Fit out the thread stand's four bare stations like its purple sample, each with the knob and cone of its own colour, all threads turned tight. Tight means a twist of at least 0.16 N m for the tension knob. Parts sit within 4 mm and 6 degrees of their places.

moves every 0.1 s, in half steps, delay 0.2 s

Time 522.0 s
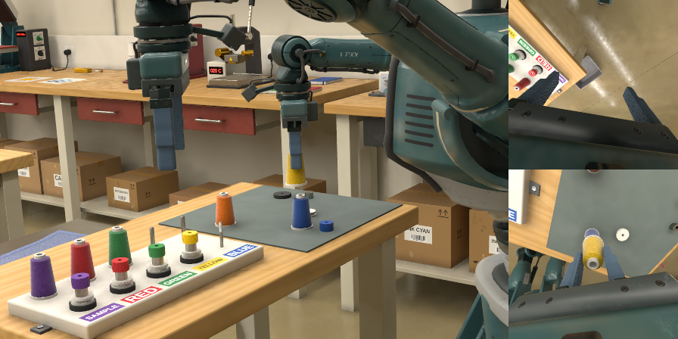C513 R514590646501600500499500600034e584542669 L471553502499600500501500400110e517499442

R409498438501466502500
R409498440501466502500
R409500440499466503500
R408500439498466501500
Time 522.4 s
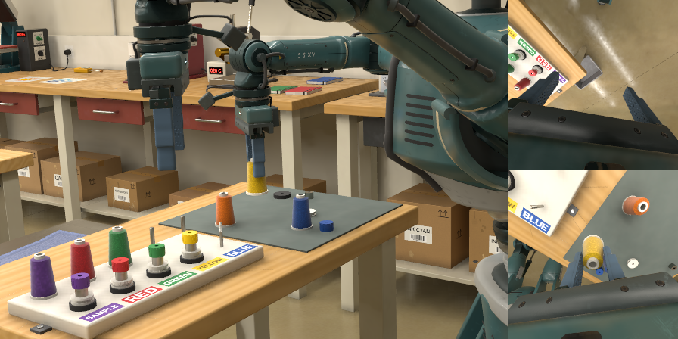C513 R494590633501600500475500597034e559539669 L471553502499600500501500400110e517499442

R408498439500464500500e397488456
R408498439501464502500e402484449
R409500440501466502500
R411498441499466503500
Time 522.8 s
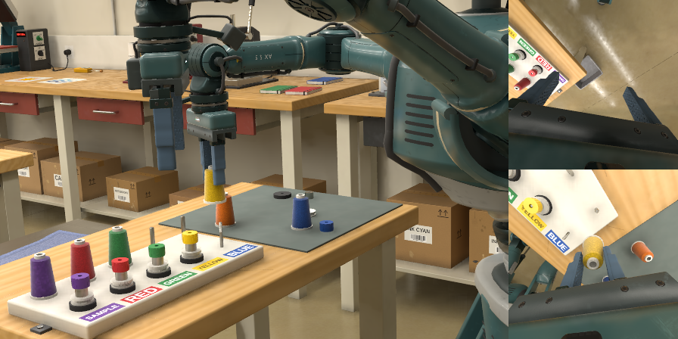C513 R475590620501600499451501587034e537536662 L471553502499600500501500400110e517498442

R418500444498466501500
R428504454500466500500
R452514470501474502500
R477520486501482502500
